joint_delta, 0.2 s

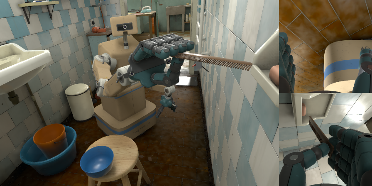R joints 97 47 50 29 -10 0, 1012 -438 1006, 91 -7 42, -42 4 91, 0, tips 0 -4 174, 43 18 184, 14 18 184, -14 18 184, -43 18 184. L joints 10 5 117 5 -115 95, 324 242 178, -26 0 -96, 0 -100 0, 156, tips 0 97 180, 43 -93 183, 14 -93 183, -14 -93 183, -43 -93 183. Torso joints 23. Camera 1279 -767 1142, -70 54 -47, 65 76 -10

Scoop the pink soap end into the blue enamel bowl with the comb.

R518481447493553481501t500516490i500490496m500490496r500490496l500490496
